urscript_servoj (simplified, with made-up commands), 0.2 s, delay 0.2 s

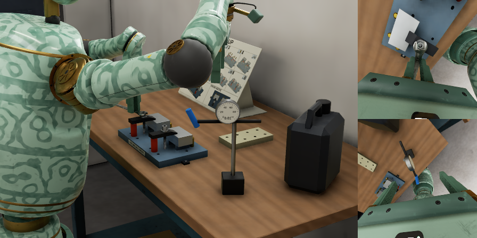R joints 148 67 -99 112 -120 147 -152, 397 -333 333, -1 0 -100, -61 -79 0, 110. L joints 78 37 -65 130 133 -139 -114, 394 135 96, 0 -1 -100, -96 -28 0, 15. Torso joints 224. Base. Camera -329 -1454 716, 45 82 -35, 87 -49 -1
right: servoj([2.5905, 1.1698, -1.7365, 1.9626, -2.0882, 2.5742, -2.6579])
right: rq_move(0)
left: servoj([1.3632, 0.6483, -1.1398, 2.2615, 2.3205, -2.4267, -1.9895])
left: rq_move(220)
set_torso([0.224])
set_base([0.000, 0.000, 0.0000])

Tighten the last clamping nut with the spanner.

right: servoj([2.5909, 1.1708, -1.7363, 1.9640, -2.0882, 2.5748, -2.6575])
left: servoj([1.3566, 0.6462, -1.1266, 2.2292, 2.3203, -2.4415, -2.2790])
left: rq_move(255)
set_base([0.000, 0.000, -0.0004])
